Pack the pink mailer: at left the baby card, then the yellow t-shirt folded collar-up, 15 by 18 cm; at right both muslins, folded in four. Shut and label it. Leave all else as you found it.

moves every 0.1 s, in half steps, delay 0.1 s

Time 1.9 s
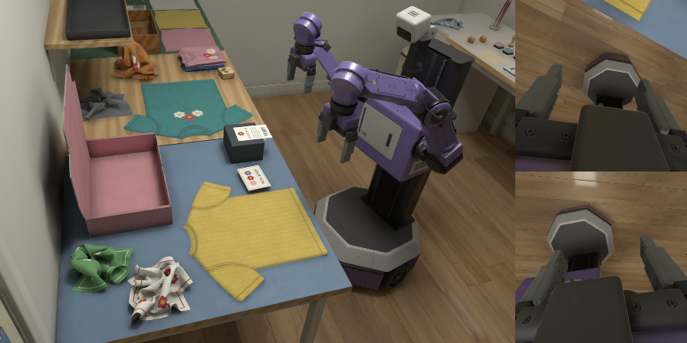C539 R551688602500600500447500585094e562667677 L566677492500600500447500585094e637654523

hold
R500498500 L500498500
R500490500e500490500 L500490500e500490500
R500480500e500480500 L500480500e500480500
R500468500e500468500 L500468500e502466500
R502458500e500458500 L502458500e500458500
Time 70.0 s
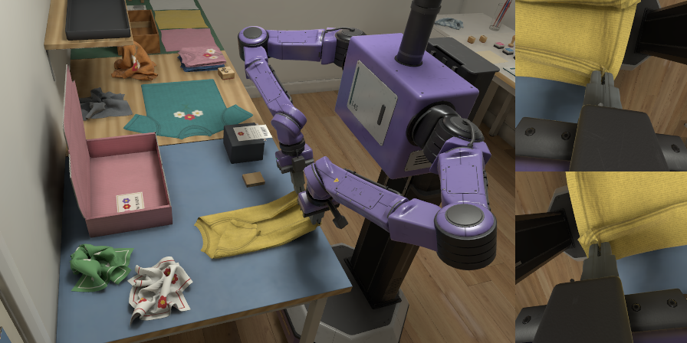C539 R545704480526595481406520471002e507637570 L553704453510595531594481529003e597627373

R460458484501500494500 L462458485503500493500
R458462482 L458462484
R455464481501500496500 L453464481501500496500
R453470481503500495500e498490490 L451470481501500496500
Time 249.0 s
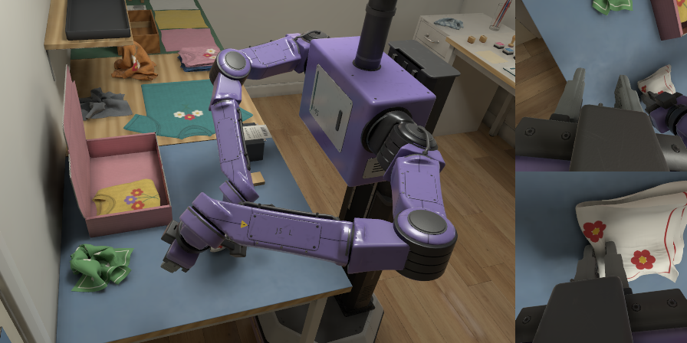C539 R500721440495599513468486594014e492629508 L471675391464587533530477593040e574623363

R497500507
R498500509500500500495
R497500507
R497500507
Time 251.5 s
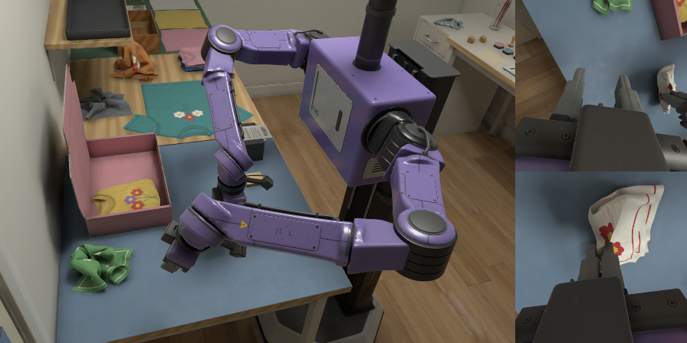C539 R497705450499600503467496594008e484617526 L471675391464587533530477593040e574623363

R481432545496498499500e487466568
R480436543496496499500
R476438544498490500500
R472436542498484500500
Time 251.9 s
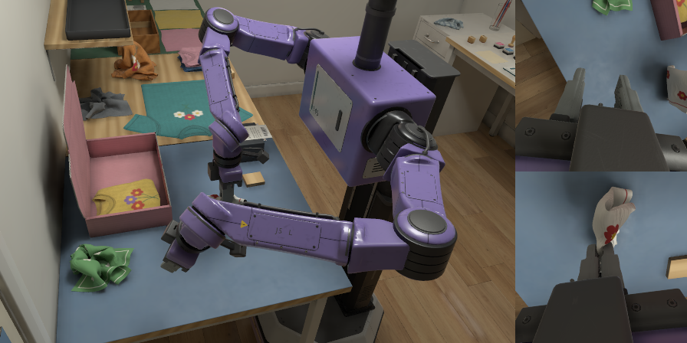C539 R493693458500600499465501594007e482610538 L471675391464587533530477593040e574623363

R468436543498476502500e498480560
R464438542498472502500e500484559
R458444543499468504500e499492557
R455452542499466504500e501496557
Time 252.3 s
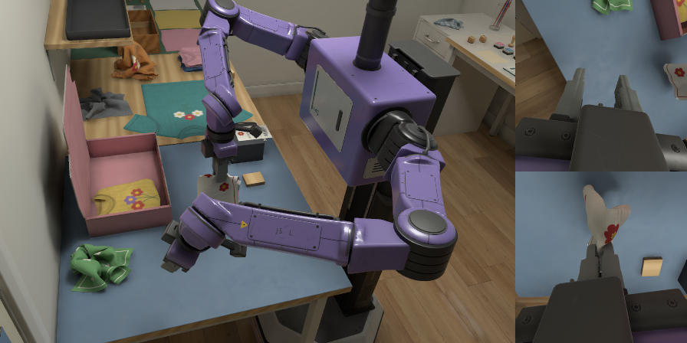C539 R488681465499600498452501588008e482607550 L471675391464587533530477593040e574623363

R454462542499466504500e499506557
R452474543499468506500
R450482543501468506500
R446488544501470506500
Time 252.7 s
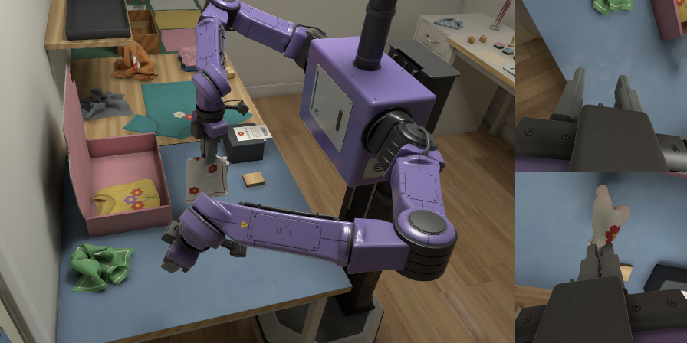C539 R479675473496600496435500576008e482608559 L471675391464587533530477593040e574623363

R442490545502470508500
R438492545500470508500e502524549
R436492546502468510500
R432492545502468510500
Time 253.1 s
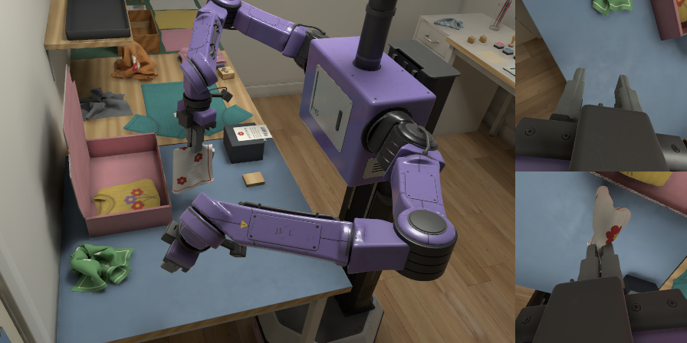C539 R469673481493600495421497562008e483612568 L471675391464587533530477593040e574623363

R429494543502468512500
R429494541502470512500
R429496541504470511500e504522530
R427496542504468511500e503524526
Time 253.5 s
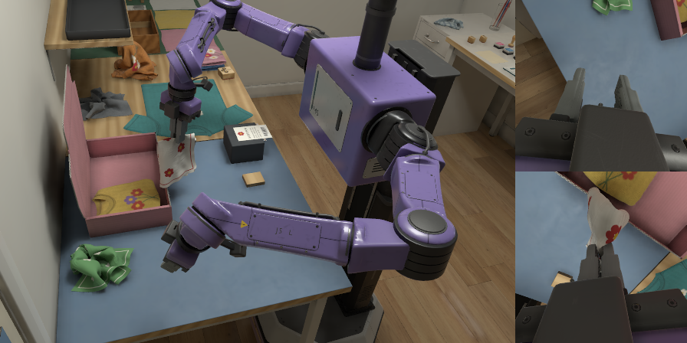C539 R456672489487599495411491545008e484615574 L471675391464587533530477593040e574623363

R426498540504468509500e502524522
R426498538504468509500e504520522
R428500535504466511500e503518516
R424502536506464511500e500520508
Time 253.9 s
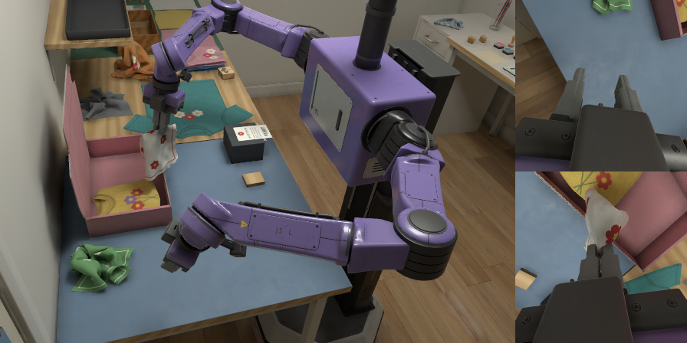C539 R443671496483598494405485526007e484619577 L471675392464587533530477593040e574623363

R417506535506462511500e500524508
R412512536508460511500e496524499
R409514535507458513500e495524497
R411516533507458513500e494522493
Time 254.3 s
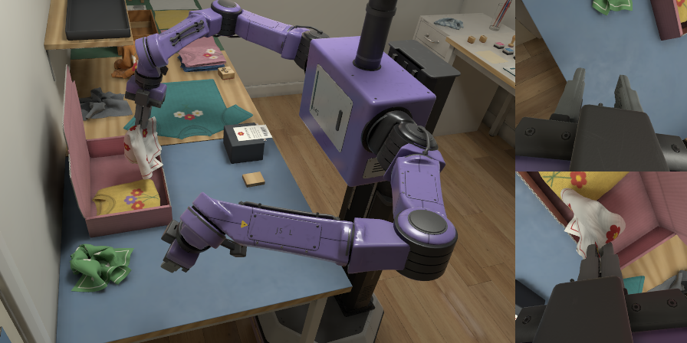C539 R428673503478597494402478502007e484623578 L471675391464587533530477593040e574623363

R418516529507460513500e494522491
R428514525506466511500e494524489
R444512518506474509500e496516491
R462508512503482505500
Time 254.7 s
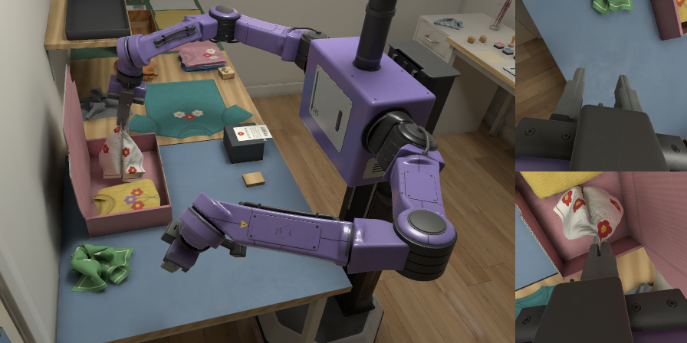C539 R414675508474596492406473478002e483627576 L471675391464587533530477593040e574623363

R479504506501490504500
hold
hold
hold
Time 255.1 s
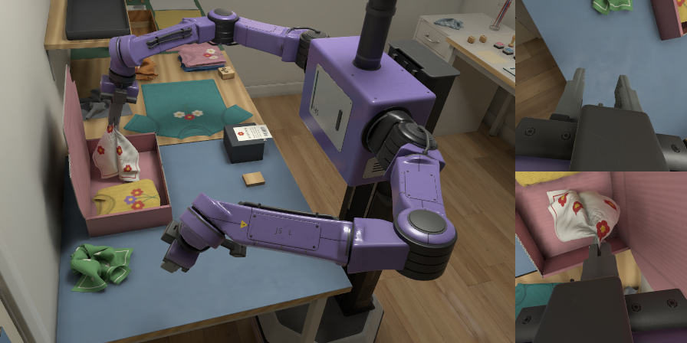C539 R410676509472596491409471472002e483627575 L471675391464587533530477593040e574623363

hold
hold
hold
hold
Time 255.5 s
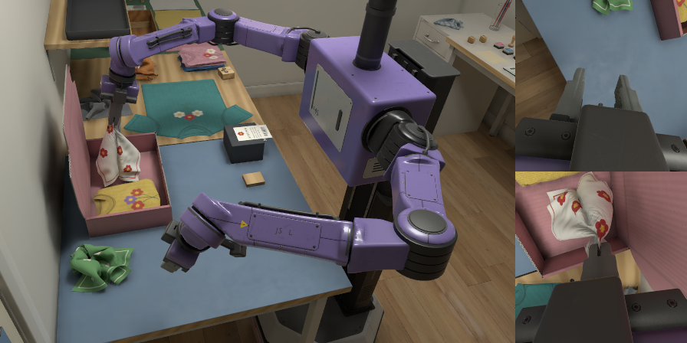C539 R410676509472596491408471472002e483627575 L471675391464587533530477593040e574623363

hold
hold
hold
hold
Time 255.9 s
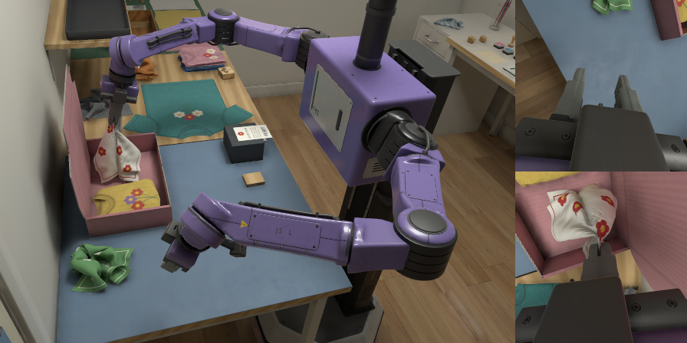C539 R410676509472596491408471472002e483627575 L471675391464587533530477593040e574623363

hold
hold
hold
hold
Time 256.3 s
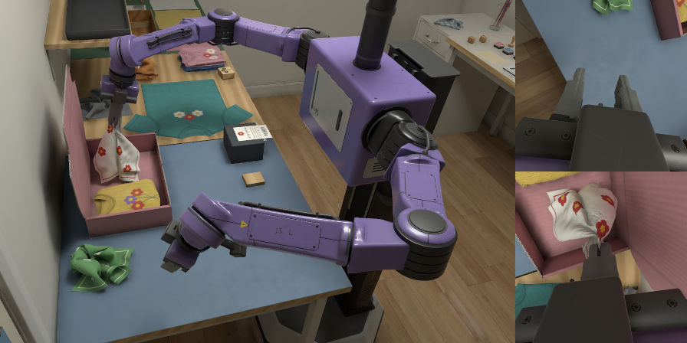C539 R410676509472596491408471472002e483627575 L471675391464587533530477593040e574623363

hold
hold
hold
hold
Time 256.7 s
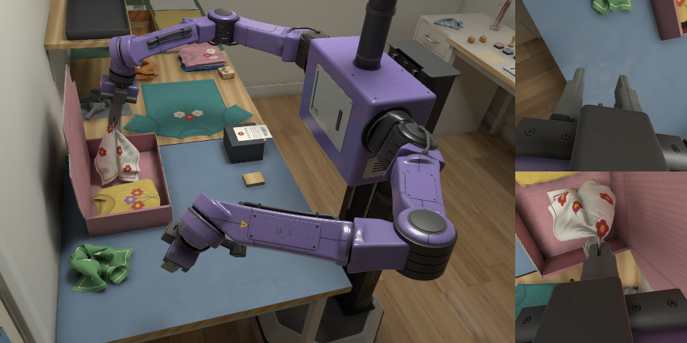C539 R410676509472596491408471472002e483627575 L471675391464587533530477593040e574623363

hold
hold
hold
hold
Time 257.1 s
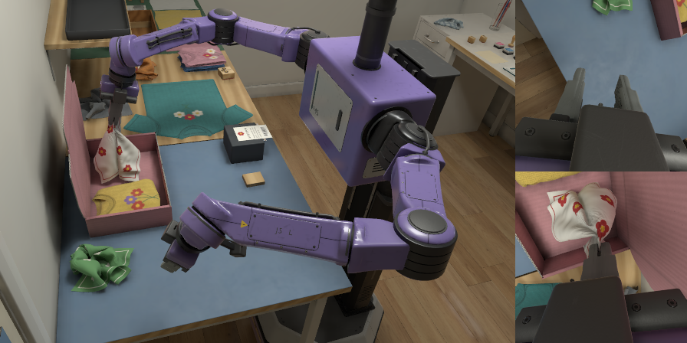C539 R410676509472596491408471472002e483627575 L471675391464587533530477593040e574623363

hold
hold
hold
hold
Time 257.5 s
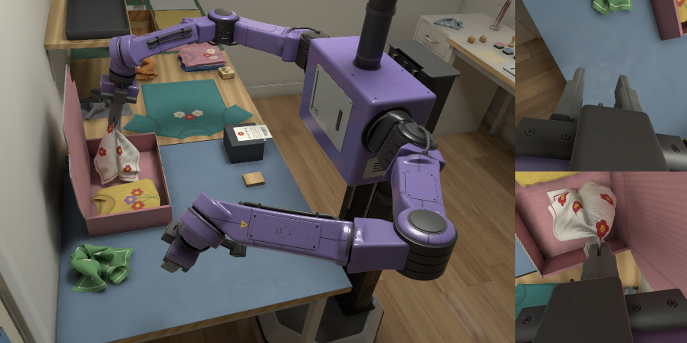C539 R410676509472596491408471472002e483627575 L471675391464587533530477593040e574623363

hold
hold
hold
hold
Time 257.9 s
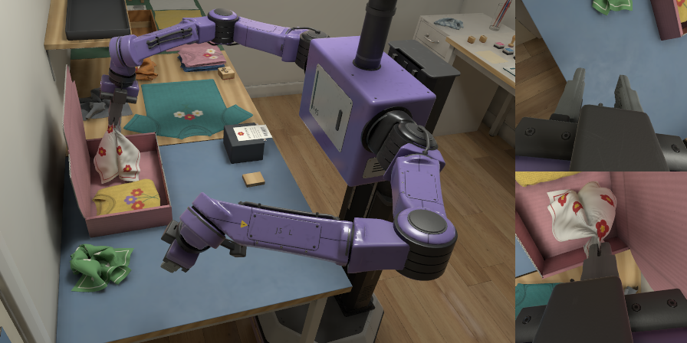C539 R410676509472596491408471472002e483627575 L471675391464587533530477593040e574623363

hold
hold
hold
R502480500499500506500
R504458499497500515500
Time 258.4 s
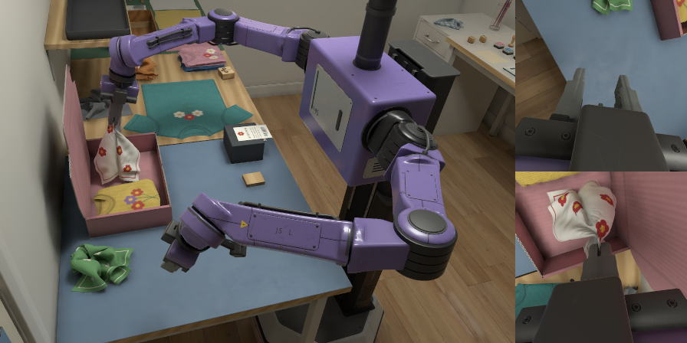C539 R410676509472596491409471472002e483627576 L471675391464587533530477593040e574623363

R508426500493500524500
R513406503490500531500e522484549
R519396504488500533500
R524402505490500531500
